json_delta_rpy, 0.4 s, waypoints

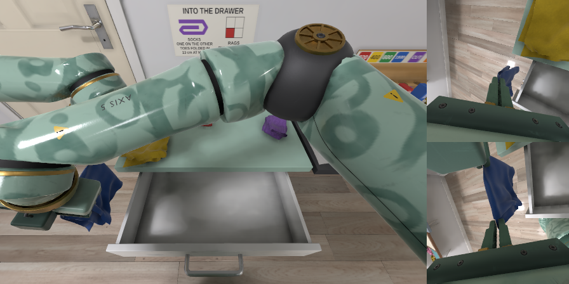R 334 282 881, 8 47 -88, 2 -88 -47, 7. L 454 286 878, -7 47 -88, -1 -88 -47, 3. Base. Head 0 49. Camera 228 0 1193, 66 0 -75, 0 -100 0

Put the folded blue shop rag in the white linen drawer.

{"right": {"position": {"x": -1.4, "y": 1.0, "z": -51.4}, "rotation": {"roll": 1.4, "pitch": 0.0, "yaw": 0.5}}, "left": {"position": {"x": 0.5, "y": 1.1, "z": -52.0}, "rotation": {"roll": 1.2, "pitch": 0.2, "yaw": 0.0}, "grip": 0.00}, "base": {"forward": -0.1, "left": 0.0, "turn_left": 0.0}}
